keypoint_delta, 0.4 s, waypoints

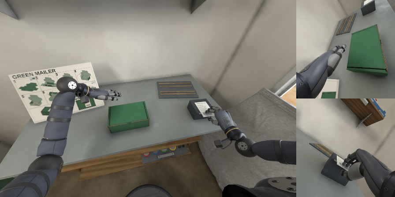R 351 510 377, -12 70 71, -11 -72 69, 15, tips 15 32 125, 21 61 126, 4 64 125, -12 63 122, -28 65 109. L -246 469 413, 0 100 -1, -71 0 -70, 30, tips 56 -104 74, 27 -143 97, 5 -154 102, -18 -145 97, -39 -119 90. Base. Camera 1425, 0 70 71, 100 0 0

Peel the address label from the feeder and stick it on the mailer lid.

R500501502499496504501505496t500509500i500503500m500501500r500497499l500491500 L451528477537507530561483508t500500500i500500500m500500500r500500500l499496495 B500500500
